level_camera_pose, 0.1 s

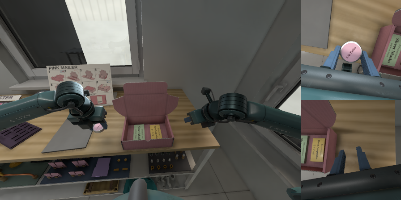R 186 344 333, -20 81 55, 95 1 33, 28. L -229 352 294, -3 96 26, 100 0 10, 49. Base. Camera 1204, 0 57 82, 100 0 0
R546586333480581555595501533028 L443588323497596526600500510049 B500500500

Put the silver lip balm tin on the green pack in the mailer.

L458588325497597526600500509043
